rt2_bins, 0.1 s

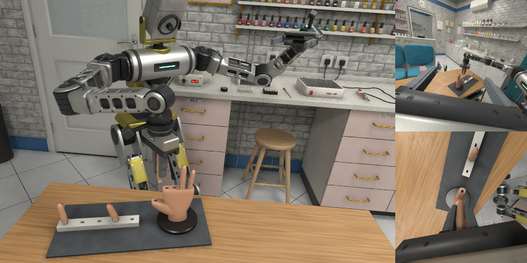R 525 -270 194, 0 0 -100, -100 -5 0, 17. L 469 277 498, 23 -97 -7, -97 -23 -7, 110. Base. Camera 1105 -602 651, -70 55 -45, 59 80 6

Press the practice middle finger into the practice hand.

0 132 136 129 127 129 98 255 128 128 128 128 128 128 0 128 128 128
